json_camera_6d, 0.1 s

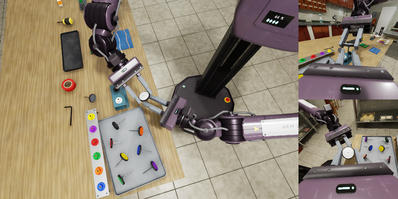R -19 -14 548, 60 76 23, -77 63 -8, 39. L -2 4 566, -86 -42 29, 50 -80 33, 22. Camera 703, -1 -38 -92
{"right": {"position": [-0.019, -0.014, 0.548], "rotation": [0.209, 0.129, -0.969, -0.771, 0.631, -0.083], "gripper": 0.039}, "left": {"position": [-0.002, 0.004, 0.566], "rotation": [-0.096, -0.425, -0.900, 0.500, -0.802, 0.325], "gripper": 0.022}}

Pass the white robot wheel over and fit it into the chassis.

{"right": {"position": [-0.019, -0.014, 0.548], "rotation": [0.211, 0.128, -0.969, -0.771, 0.631, -0.085], "gripper": 0.029}, "left": {"position": [0.001, 0.006, 0.565], "rotation": [-0.095, -0.424, -0.900, 0.500, -0.802, 0.325], "gripper": 0.022}}
